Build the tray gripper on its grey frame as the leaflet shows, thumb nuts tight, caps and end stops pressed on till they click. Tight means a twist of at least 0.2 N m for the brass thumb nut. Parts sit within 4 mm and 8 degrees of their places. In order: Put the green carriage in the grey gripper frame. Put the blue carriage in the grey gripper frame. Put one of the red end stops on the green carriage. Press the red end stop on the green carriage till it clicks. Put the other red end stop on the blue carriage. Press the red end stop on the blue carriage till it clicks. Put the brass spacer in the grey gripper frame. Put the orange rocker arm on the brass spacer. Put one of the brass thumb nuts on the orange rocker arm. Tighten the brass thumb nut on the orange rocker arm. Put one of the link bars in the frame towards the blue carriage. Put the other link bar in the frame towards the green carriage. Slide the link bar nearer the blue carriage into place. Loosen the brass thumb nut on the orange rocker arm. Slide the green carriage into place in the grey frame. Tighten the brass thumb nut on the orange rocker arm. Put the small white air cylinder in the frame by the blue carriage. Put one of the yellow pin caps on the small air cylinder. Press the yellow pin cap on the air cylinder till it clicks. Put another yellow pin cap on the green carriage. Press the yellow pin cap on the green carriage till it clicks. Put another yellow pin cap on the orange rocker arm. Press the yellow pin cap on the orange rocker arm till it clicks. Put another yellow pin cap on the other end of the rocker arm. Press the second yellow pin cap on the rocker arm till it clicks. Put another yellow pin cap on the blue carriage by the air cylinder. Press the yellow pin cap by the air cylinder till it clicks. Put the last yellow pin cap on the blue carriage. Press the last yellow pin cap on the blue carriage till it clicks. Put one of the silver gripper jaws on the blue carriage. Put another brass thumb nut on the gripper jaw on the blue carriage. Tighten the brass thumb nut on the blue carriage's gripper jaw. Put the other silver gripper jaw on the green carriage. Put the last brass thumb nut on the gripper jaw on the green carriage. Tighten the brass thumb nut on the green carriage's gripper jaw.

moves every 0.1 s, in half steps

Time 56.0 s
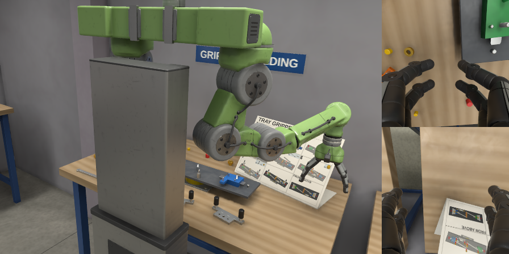C519 R625628499500600500411500545126t518426647i518574647m482574647r482426647e557578464 L470636624501600500435501424035t518526647i518475646m482475646r482525647e460597551

L391498529501506502500
L391498529501506502500
L391498529501506502500
L392502528501506502500
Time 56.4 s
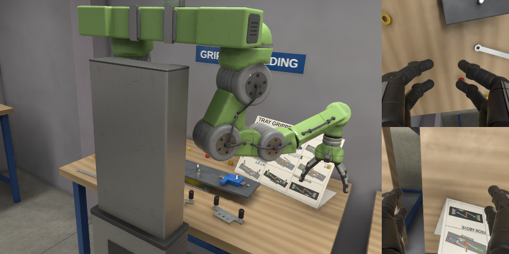C519 R625628499500600500411500545126t518426647i518574647m482574647r482426647e558578464 L447636631500600500431500428036t518526647i518474646m482474647r482526647e451594556

L394508527501506502500
L394518527501506502500
L401530527503506501500
L420554521503506501500
